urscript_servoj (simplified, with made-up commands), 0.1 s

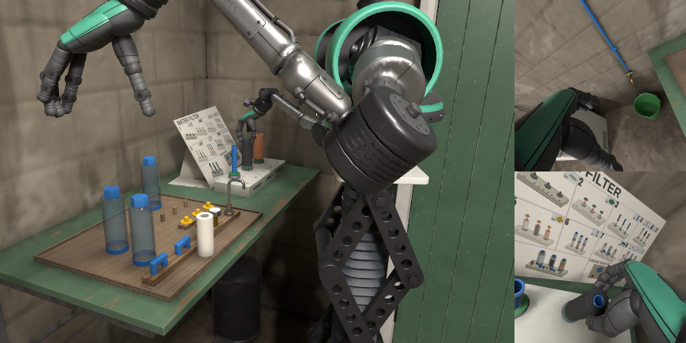R joints 0 29 49 89 24 -74 -5, 339 -668 170, 1 1 -100, 77 -64 0, 44, tips 14 16 124, 24 74 126, 6 75 126, -10 43 55, -22 42 51. L joints 21 70 16 112 72 -96 15, 418 426 462, 0 0 -100, -100 0 0, 96, tips 15 12 123, 21 -106 124, 4 -106 125, -13 -107 122, -28 -104 102. Torso joints 433. Base. Camera 173 944 542, 7 -95 -30, -100 -8 1
right: servoj([0.0072, 0.5069, 0.8500, 1.5556, 0.4166, -1.2877, -0.0924])
right: rq_move(139)
right: set_thumb([0.014, 0.016, 0.124])
right: set_index([0.024, 0.074, 0.126])
right: set_middle([0.006, 0.075, 0.126])
right: set_ring([-0.010, 0.043, 0.055])
right: set_little([-0.022, 0.042, 0.051])
left: servoj([0.3701, 1.2187, 0.2788, 1.9468, 1.2491, -1.6777, 0.2608])
left: rq_move(0)
left: set_thumb([0.015, 0.012, 0.123])
left: set_index([0.021, -0.106, 0.124])
left: set_middle([0.004, -0.106, 0.125])
left: set_ring([-0.013, -0.107, 0.122])
left: set_little([-0.028, -0.104, 0.102])
set_torso([0.433])
set_base([0.000, 0.000, 0.0000])

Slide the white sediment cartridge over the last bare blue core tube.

right: servoj([0.0129, 0.5274, 0.8555, 1.5884, 0.4281, -1.3385, -0.0867])
right: rq_move(124)
right: set_thumb([0.014, 0.014, 0.124])
right: set_index([0.024, 0.077, 0.126])
right: set_middle([0.006, 0.077, 0.126])
right: set_ring([-0.010, 0.042, 0.059])
right: set_little([-0.022, 0.041, 0.053])
set_base([0.000, 0.000, -0.0003])
